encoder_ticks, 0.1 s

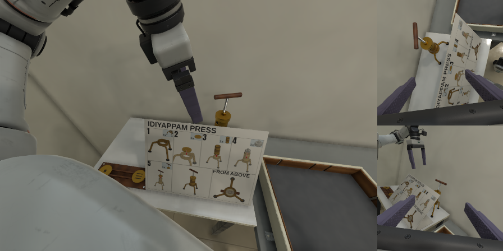R joints -17 43 60 122 -50 86 -51, 327 -312 1179, 49 86 -15, 87 -47 18, 128. L joints 122 51 -79 123 -73 98 26, 388 178 1188, 37 -7 -93, -71 -66 -24, 128. Torso joints 390. Base. Head 30 45. Camera 140 41 1363, 62 35 -70, 49 -87 0
1860,2536,2725,3441,1480,3023,1463,128,3436,2630,1145,3448,1213,3165,2342,128,390,0,0,2048,2386,2556

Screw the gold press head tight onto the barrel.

1860,2538,2726,3442,1480,3022,1465,128,3456,2641,1133,3460,1229,3156,2356,128,389,0,0,2048,2385,2556
